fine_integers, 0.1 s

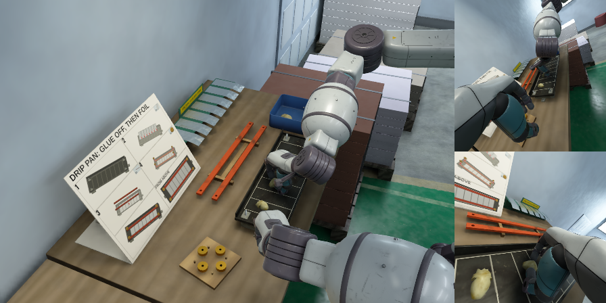R 680 168 36, 13 -14 -98, 70 -69 19, 9, tips 24 38 132, 26 80 136, 9 56 78. L 582 517 164, 10 -14 -98, -57 81 -17, 34, tips 21 -31 153, 30 -85 155, 6 -85 154. Base. Camera 426 1113 962, 31 -71 -64, -92 -40 0
67991,16778,3642,27348,11349,1064,939,2448,3794,13198,2594,7952,13554,879,5593,7845,58233,51709,16365,-9294,29358,-2563,3392,2148,-3092,15334,2980,-8525,15492,588,-8522,15442,0,0,0

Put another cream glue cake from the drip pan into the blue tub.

68032,16683,3843,27334,11336,1063,0,2475,4231,13060,2654,7348,13259,882,5552,7794,58237,51711,16330,-9297,29363,-2560,3404,2167,-3092,15340,2976,-8547,15496,589,-8543,15449,17,-16,-5
